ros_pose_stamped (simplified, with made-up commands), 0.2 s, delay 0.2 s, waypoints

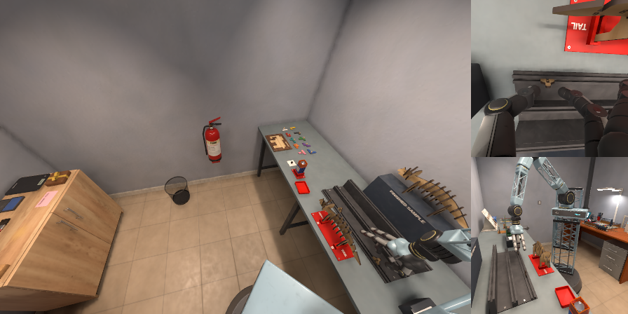R 573 -257 82, 7 6 -100, 69 72 9, 33, tips 0 -30 176, 30 125 157, 0 27 178, -30 125 157. Base. Camera 8 248 979, 59 39 -71, 55 -83 0
pose: {position: {x: 0.5730, y: -0.2565, z: 0.0819}, orientation: {x: 0.374, y: 0.926, z: 0.038, w: 0.020}}
gripper: {position: 0.0330}
thumb: {thumb_x: 0.0000, thumb_y: -0.0296, thumb_z: 0.1760}
index: {index_x: 0.0303, index_y: 0.1246, index_z: 0.1569}
middle: {middle_x: 0.0000, middle_y: 0.0267, middle_z: 0.1777}
ring: {ring_x: -0.0303, ring_y: 0.1248, ring_z: 0.1567}
base: {forward: 0.0000, left: 0.0000, turn_left: 0.000}

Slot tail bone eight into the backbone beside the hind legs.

pose: {position: {x: 0.5742, y: -0.2559, z: 0.0620}, orientation: {x: 0.367, y: 0.929, z: 0.039, w: 0.017}}
gripper: {position: 0.0235}
thumb: {thumb_x: 0.0000, thumb_y: -0.0245, thumb_z: 0.1760}
index: {index_x: 0.0303, index_y: 0.1247, index_z: 0.1568}
middle: {middle_x: 0.0000, middle_y: 0.0227, middle_z: 0.1777}
ring: {ring_x: -0.0303, ring_y: 0.1253, ring_z: 0.1570}
base: {forward: 0.0007, left: 0.0000, turn_left: -0.001}
